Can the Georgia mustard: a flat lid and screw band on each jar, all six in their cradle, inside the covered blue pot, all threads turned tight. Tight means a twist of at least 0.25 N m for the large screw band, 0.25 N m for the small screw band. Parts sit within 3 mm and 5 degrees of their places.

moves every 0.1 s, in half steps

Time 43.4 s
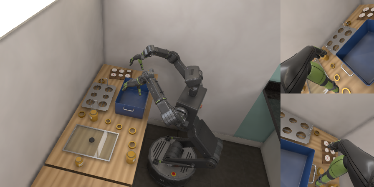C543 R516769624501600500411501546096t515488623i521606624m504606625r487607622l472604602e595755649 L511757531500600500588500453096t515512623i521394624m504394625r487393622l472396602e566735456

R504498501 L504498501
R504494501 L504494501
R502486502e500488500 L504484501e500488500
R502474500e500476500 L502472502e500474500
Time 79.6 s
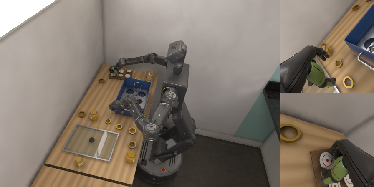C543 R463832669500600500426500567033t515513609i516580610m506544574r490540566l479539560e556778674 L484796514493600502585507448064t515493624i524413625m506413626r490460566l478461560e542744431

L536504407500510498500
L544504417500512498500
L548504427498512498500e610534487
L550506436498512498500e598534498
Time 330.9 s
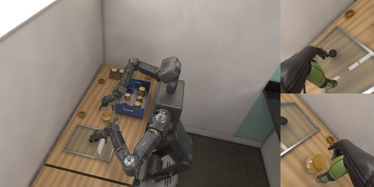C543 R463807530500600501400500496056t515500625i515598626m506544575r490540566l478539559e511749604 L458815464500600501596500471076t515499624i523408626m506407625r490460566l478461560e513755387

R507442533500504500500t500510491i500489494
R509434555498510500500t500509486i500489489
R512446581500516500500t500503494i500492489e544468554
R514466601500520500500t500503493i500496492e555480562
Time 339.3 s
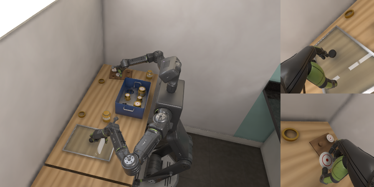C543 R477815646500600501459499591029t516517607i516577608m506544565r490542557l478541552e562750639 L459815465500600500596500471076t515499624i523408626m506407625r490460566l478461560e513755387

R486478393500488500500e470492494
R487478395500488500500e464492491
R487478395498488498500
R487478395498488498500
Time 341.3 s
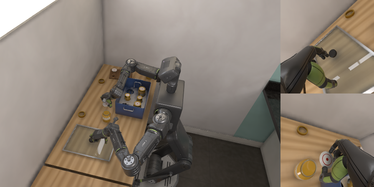C543 R461806538501600501427500568029t517518607i516579608m506545565r490542557l478541552e505745593 L458815464500600501596500471076t515499624i523408626m506407625r490460566l478461560e513755387

R501550484t499502499i501495499
R503534495
R504516499500498500500
hold
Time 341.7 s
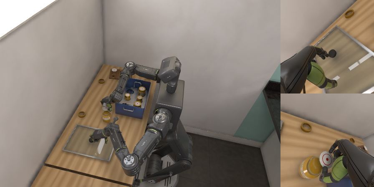C543 R461813536500600500426500567029t517518607i516579608m506545565r490542557l478541552e504751590 L459815465500600500596500471076t515499624i523408626m506407625r490460566l478461560e513755387

hold
hold
hold
R501498504
R503498505
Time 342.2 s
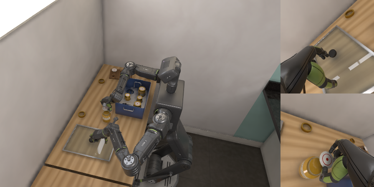C543 R461813536500600500426500567029t517518607i516579608m506545565r490542557l478541552e504751591 L458816465500600500596500471076t515499624i523408626m506407625r490460566l478461560e513755387

R503498505
hold
hold
R507500484
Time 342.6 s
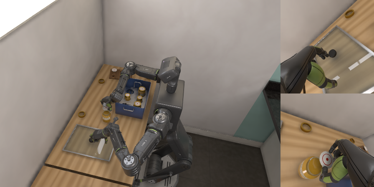C543 R461813536500600500426500567029t517518607i516579608m506545565r490542557l478541552e504751591 L458815465500600500596500471076t515499624i523408626m506407625r490460566l478461560e513755387

R510500467
R511500463
R508500470t498502499e490500469
R507504482
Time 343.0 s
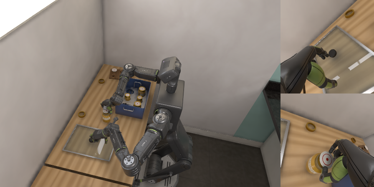C543 R463814529500600501426500567029t516518607i516579608m506545565r490542557l478541552e502751585 L458816464500600501596500471076t515499624i523408626m506407625r490460566l478461560e513755387

R503508495
R502510502
R503510504
R502508502
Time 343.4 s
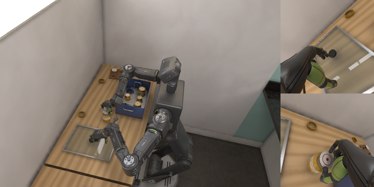C543 R463816529500600500426500567029t516518607i516579608m506545565r490542557l478541552e502753584 L458815465500600500596500471076t515499624i523408626m506407625r490460566l478461560e513755387

R502506502
hold
hold
hold
Rt500501500i500497500
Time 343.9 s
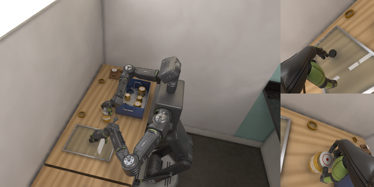C543 R463817529500600500426500567029t516518607i516579608m506545565r490542557l478541552e502753584 L458815465500600500596500471076t515499624i523408626m506407625r490460566l478461560e513755387

Rt501500500i500499500
Rt500498500i500502503
Rt499497502i500503505
Ri500504505
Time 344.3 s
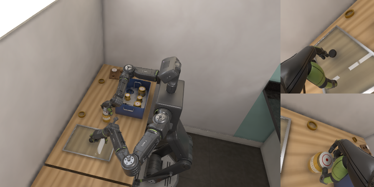C543 R463817529500600500426500567032t516516608i516581612m506545565r490542557l478541552e502753584 L458816465500600500596500471076t515499624i523408626m506407625r490460566l478461560e513755387

Rt499497504i500501501m500499502r500499502l500500501
Rt500497503m500499505r500499504l500499504
R502494502i499499499m500500506l500499503
R502480502m500500506
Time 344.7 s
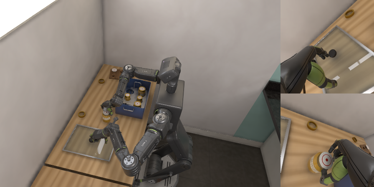C543 R463816529500600500426500567035t515513611i515582612m506544570r490541561l478540555e502753584 L458816465500600500596500471076t515499624i523408626m506407625r490460566l478461560e513755387

R502462502m500500505r500500502l500500502
R496454503
R485458505500498500500r500500502
R463478508500492500500r500500502l501500502
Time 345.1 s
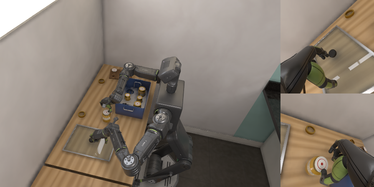C543 R460808529500600500425500566035t515512611i515581612m506544574r490541563l478540557e502749585 L459815465500600501596500471076t515499624i523408626m506407625r490460566l478461560e513755387

R443502511500484500500r500500502e500490502
R424518515500476500500r500500502e500498500
R408526519498470500500l500499501e500508500
R402530518498468500500r500499501
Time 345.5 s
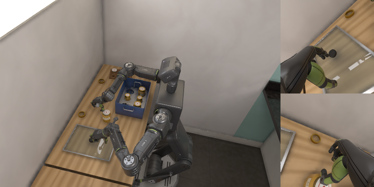C543 R443812532501600500414501551035t515512611i515581612m506544574r490541565l479539559e502749585 L458815465500600500596500471076t515499624i523408626m506407625r490460566l478461560e513755387

R402530518498466502500r500499501
R404532517498466502500
R405530517498466502500
R419528514498472502500
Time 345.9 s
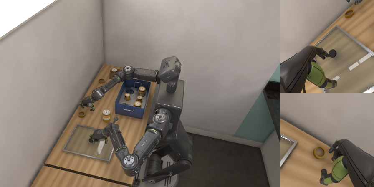C543 R422819536501600500404501529035t515512611i515581612m506544574r490540566l478539559e501754581 L458816465500600500596500471076t515499624i523408626m506407625r490460566l478461560e513755387

R435528511498480502500e494522458
R459528508500488502500
R478526504500494502500
R494516501
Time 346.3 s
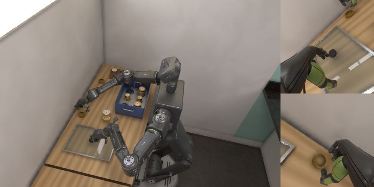C543 R413825537501600500402500522035t515512611i515581612m506544574r490540566l478539559e500758574 L458816464500600501596500471076t515499624i523408626m506407625r490460566l478461560e513755387

hold
hold
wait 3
R504498499
hold
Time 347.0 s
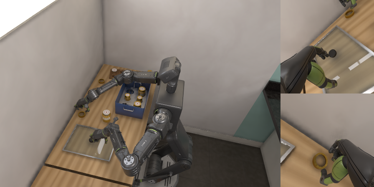C543 R413825537500600500402500522035t515512611i515581612m506544574r490540566l478539559e500759574 L458816465500600500596500471076t515499624i523408626m506407625r490460566l478461560e513755387

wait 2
Ri500501501m500500501
Rt501496506i501506507m500500512
Rt502488511i503515512m499510532
Rt497480511i506521510m499539546
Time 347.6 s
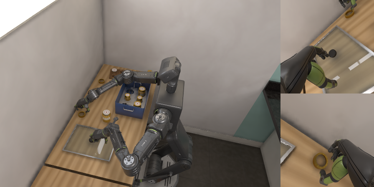C543 R413825537500600500402500522045t516507618i516590620m506544589r490540566l478539559e500759574 L458816465500600500596500471076t515499624i523408626m506407625r490460566l478461560e513755387

Rt498481506i506513505m501559537
Rt502488501i506504501m501544518
Rt501495499i504502499m501524501
Rm500511499
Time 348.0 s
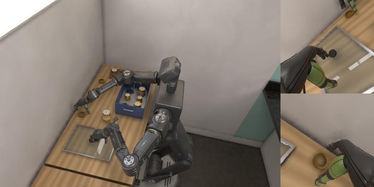C543 R413825537500600500402500522096t516489623i523603625m506599626r490540566l478539559e500759574 L458816465500600500596500471076t515499624i523408626m506407625r490460566l478461560e513755387

hold
hold
Ri500504499
R500504502t500510502i500492500m500488500
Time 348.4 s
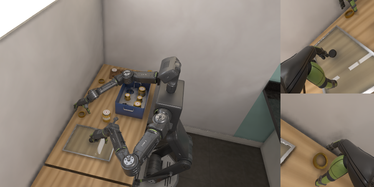C543 R413825537500600500402500522096t515488623i524603625m506606625r490540566l478539559e500759574 L458815465500600500596500471076t515499624i523408626m506407625r490460566l478461560e513755387

R495516503500498500500i500490500
R493526504t500509501i500490500m500488500
R493532506t500505500
R496528503t500503500
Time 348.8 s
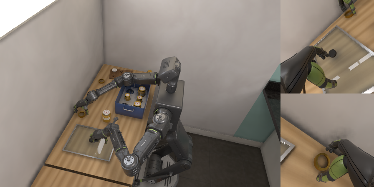C543 R411831537500600500402500521078t515499625i524592626m506592625r490540566l478539559e500762570 L458816465500600500596500471076t515499624i523408626m506407625r490460566l478461560e513755387

R500522502i500499500
R502512502t500507501i500496500m500496500r500500499l501500499e506520489
R504506501t500502500i500499500m500499500r499500500l501500500
R505500503t500506500i500498500m500497500r500500499l500500499
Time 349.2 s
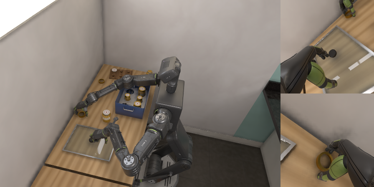C543 R411834537500600500402500521071t515504625i524589626m506590625r490540565l479539559e501766568 L458815465500600500596500471076t515499624i523408626m506407625r490460566l478461560e513755387

Rt500498499i500503500m500502500r500500501l500500501
Ri500502500
hold
Rt500505500i500496500m500495500 Lt500505500i500495500m500495500
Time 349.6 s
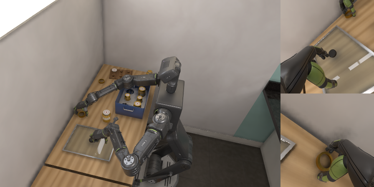C543 R411834537500600500402500521074t515502624i524591626m506591625r490540566l479539560e501766568 L458816465500600500596500471077t515499624i523407626m506407625r490460566l478461560e513755387

Rt500513500i500489500m500488500 Lt500510500i500492500m500490500
Rt500513500i500489500m500488500
Rt500511500i500489500m500488500 Li500495500
Rt500499500i500499500m501500500
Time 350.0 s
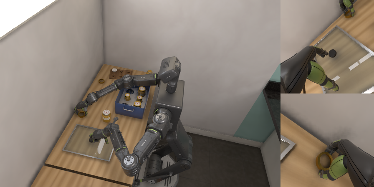C543 R411834537500600500402500521054t515511625i524581626m506580626r490540566l479539560e501766568 L458816465500600500596500471096t515509624i524398625m507398625r490460566l478461560e513755387

Rt500510499i500497499m500496499r500500498l500500499
R504496501t501523497i499492499m500492498r500500497l501500497 L503498504
R504482501t502532493i499486498m499486496 L506498519500496500500
R504466501t502529494r500500497l501501497 L508498539500488500500
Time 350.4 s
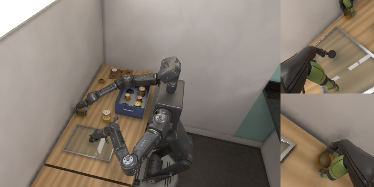C543 R411832537500600500402500521052t515514624i524581625m506580625r490540564l479539557e501765569 L459816467500600501596500473096t515509624i524398625m507398625r490460566l478461560e512755388

R508448500500492500500t502531493i498483498m500483496r500500497l501500497 L509498553502472500500
R515438501500482500500r500500497l500500498 L508498562508456500500
R524444499498466500500r500500497l500500498 L509500564524454499500
R532456496498452500500e508478560 L513500565541460500500
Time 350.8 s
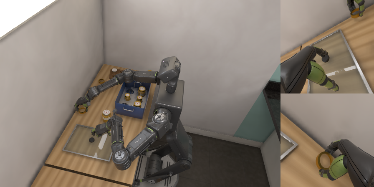C543 R414821537500600500400500503051t515514625i524580625m506580625r490540560l479539554e501760578 L460816480500599513600500502096t515509624i524398625m507398625r490460566l478461560e501761398

R537468492500442500500r500501497l500501498e511482555 L514502560552470504500
R539474490500438500500 L514502560558480507500
R539480490500438498500 L512504559563488508500
R537482492500438498500r499501498l500501499 L512504561563494510500
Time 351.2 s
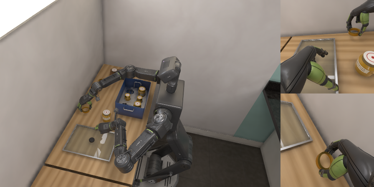C543 R422816534500600500409500459051t515514625i524580625m506580625r490541558l479540552e504758589 L462816495491584553599500516096t515509624i524398625m507398625r490460566l478461560e504769398

R539484492500436500500 L511506563563496510500
R540484494498436500500 L511508563561498510500
R540484494498436498500r500502499l500501499 L512510559555500509500e529564513
R539484492500436500500 L513512553547500509500e526564519
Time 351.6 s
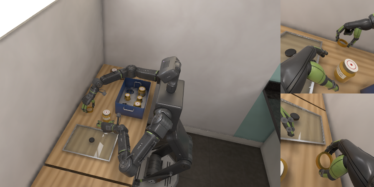C543 R430813533500600500437500423051t515514625i524580625m506580625r490542556l478542551e506760594 L464817508486554583599500517096t515509624i524398625m507397625r490460566l478461560e511781399

R541484492500436500500 L510518541532500506500e521554522
R541484492500436500500 L507522527517500505500e515542522
R539484492500438500500 L503514514
R539484492500438500500 L503504505
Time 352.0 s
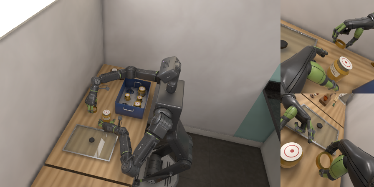C543 R438810531500600500478500402051t515514625i524580625m506580625r490543556l478542551e506761592 L465821513485544589599500517096t515509624i524398625m507397625r490460566l478461560e514790402

R539482492500436500500
R539484492500436500500
R539484492500438500500e485482464
R539484492500438500500e484482460
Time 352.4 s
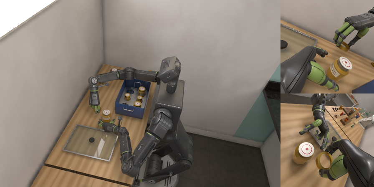C543 R445807529499600500524500403051t515514625i524580625m506580625r490543556l478542551e503760586 L465821513485544589599500517096t515509624i524398625m507397625r490460566l478461560e514790402

R540482494500438500500
R542484494500438500500
R539484492500438500500
R539484492502438500500
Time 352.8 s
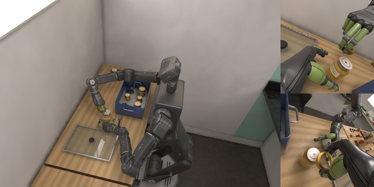C543 R453804527499600499565500424051t515514625i524580625m506580625r490543556l478542551e501758578 L465821513485544588599500517096t515509624i524398625m507397625r490460566l478461560e514790402

R539486492502438500500
R542490494500440500500
R542498494500448500500e494488481
R540508494500458500500e494486489
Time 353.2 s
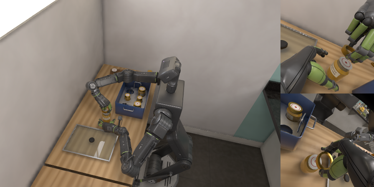C543 R462803525499600500590501457051t515514625i524580625m506580625r490543556l478542551e499756573 L465821513485544589599501517096t515509624i524398625m507397625r490460566l478461560e514790402

R530516496500472498500e498494492
R520524498500484498500
R510516500
R506506501500498500500
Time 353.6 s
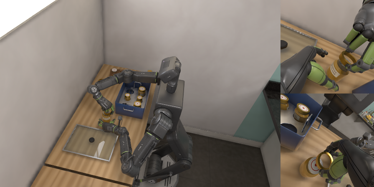C543 R465807524500600500594500467051t515514625i524580625m506580625r490543556l478542551e499756572 L465821513485544588599501517096t515509624i524398625m507397625r490460566l478461560e514790402

hold
L502498502
L501500504t500497500i500503500m500503500
R502498502 L497506517t500494502i500502501r500500499l500500499
L495516536502500500500t500498500r500500499l501500500
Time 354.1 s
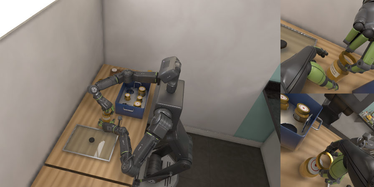C543 R465807524500600500594500467051t515514625i524580625m506580625r490543556l478542551e499756572 L464821515485544589599500517091t515506625i523400626m506400625r490460566l478461560e514791404

L492520553t500494501i500503500m500503500
L492520563500498500500t500501500i500501500m500501500r500500501
L493514555i500500499e478526553
L496510540t500503499m500499500
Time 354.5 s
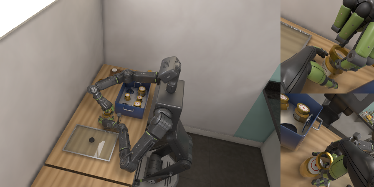C543 R465807524500600500594500467051t515514625i524580625m506580625r490543556l478542551e499756572 L462826526484543589598500517089t515505625i523401626m506401625r490460566l479461560e510798415

L498504521
hold
hold
L502496502
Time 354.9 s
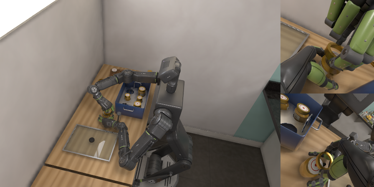C543 R465807524500600500594500467051t515514625i524580625m506580625r490543556l478542551e499756572 L462827529484543589598500518090t515506624i523401625m506401625r490460566l479461560e509799417

Lt500495500i500505500m500505500
Lt500488500i500513500m500512500
Lt500488500i500512500m500512500
Lt500489500i500512500m500512500
